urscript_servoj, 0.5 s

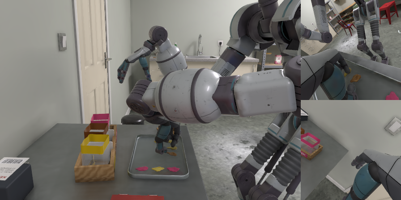R joints 52 8 -5 125 8 -115 9, 667 -189 210, 0 0 -100, 100 0 0, 119, tips 21 -14 152, 30 130 154, 6 130 155. L joints 87 55 -80 100 111 -79 -93, 567 220 21, -2 -2 -100, 66 75 -3, 21, tips 24 -30 134, 25 -87 136, 9 -55 93. Torso joints 463. Base. Camera 713 1006 418, -10 -96 -26, -99 10 0
servoj([0.9111, 0.1355, -0.0849, 2.1875, 0.1310, -2.0045, 0.1626]) # right
rq_move(0) # right
set_thumb([0.021, -0.014, 0.152]) # right
set_index([0.030, 0.130, 0.154]) # right
set_middle([0.006, 0.130, 0.155]) # right
servoj([1.5127, 0.9587, -1.3975, 1.7516, 1.9360, -1.3866, -1.6219]) # left
rq_move(210) # left
set_thumb([0.024, -0.030, 0.134]) # left
set_index([0.025, -0.087, 0.136]) # left
set_middle([0.009, -0.055, 0.093]) # left
set_torso([0.463])
set_base([0.000, 0.000, 0.0000])

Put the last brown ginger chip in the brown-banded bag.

servoj([1.4833, 0.9706, -1.4014, 1.7578, 1.9198, -1.3662, -1.6382]) # left
rq_move(229) # left
set_thumb([0.024, -0.035, 0.134]) # left
set_index([0.026, -0.079, 0.136]) # left
set_middle([0.008, -0.054, 0.093]) # left
